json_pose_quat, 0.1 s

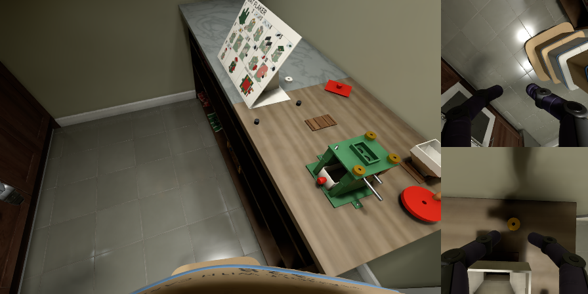R 322 -762 81, 7 -35 -93, -98 -20 0, 35, tips 0 -26 146, 0 25 146. L 270 333 256, 0 0 -100, -41 -91 0, 30, tips 0 24 146, 0 -23 146. Base. Camera 89 -11 573, 59 -7 -80, -13 -99 0
{"right": {"position": [0.322, -0.762, 0.081], "rotation": [0.114, 0.761, -0.623, 0.141], "gripper": 0.035, "thumb": [0.000, -0.026, 0.146], "index": [0.000, 0.025, 0.146]}, "left": {"position": [0.270, 0.333, 0.256], "rotation": [0.001, 0.977, -0.212, 0.002], "gripper": 0.030, "thumb": [0.000, 0.024, 0.146], "index": [0.000, -0.023, 0.146]}, "base": [0.000, 0.000, 0.000]}

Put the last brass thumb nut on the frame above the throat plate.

{"right": {"position": [0.325, -0.768, 0.054], "index": [0.000, 0.026, 0.147]}}
